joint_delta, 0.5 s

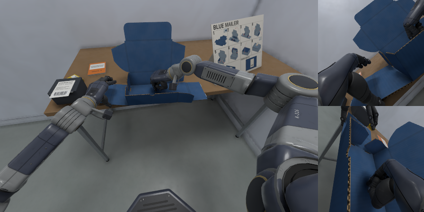R joints 37 92 -92 79 102 -40 -25, 608 -71 815, 23 9 -97, 49 85 19, 0, tips 21 44 81, 17 50 125, 6 44 74, -10 40 66, -22 39 60. L joints 62 57 -84 112 17 -38 42, 577 148 845, 63 -20 -76, -72 24 -66, 96, tips 15 15 122, 21 -104 125, 4 -106 125, -12 -107 122, -28 -104 102. Torso joints 378. Base. Head -8 48. Camera 108 -12 1239, 67 -10 -74, -14 -99 0

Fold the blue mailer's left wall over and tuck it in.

R491493488492495499502500t500500500i498514502m500500500r500500500l500500500 L425724529468746521415495t500495502i500499500m500500500r500500500l500500500 T499 B500500500 E501500
